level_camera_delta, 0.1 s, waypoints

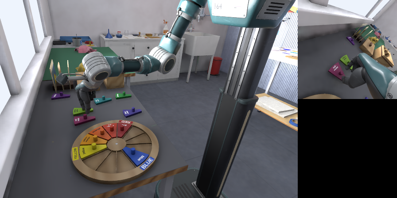R -231 366 596, 0 100 -1, -64 1 77, 12, tips 15 28 125, 16 66 126, 6 44 74, -10 41 66, -21 39 59. Base. Camera 425, 3 46 89, 100 -6 0

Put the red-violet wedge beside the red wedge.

R498507502501500500501t500500500i499500500m500500501r500500500l500500500 B500499500
